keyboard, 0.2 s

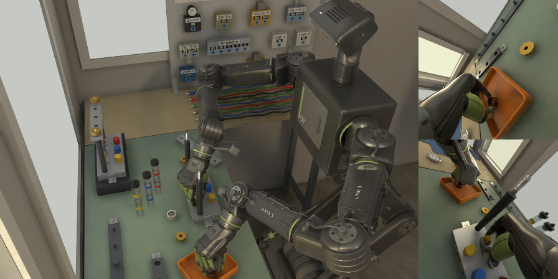R -40 916 845, 5 100 -8, -60 -4 -80, 11, tips 16 28 124, 15 65 125, 7 45 63, -10 43 56, -22 42 51. L 4 934 610, 10 94 -33, 92 4 39, 13, tips 14 -26 124, 15 -65 126, 7 -45 64, -10 -43 57, -22 -41 52. Base. Camera 959, 0 63 78, 100 0 0

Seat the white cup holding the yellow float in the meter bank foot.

R> d1 r1 s1 x11 L> z3 thumb 0 6 1 index 0 -6 1
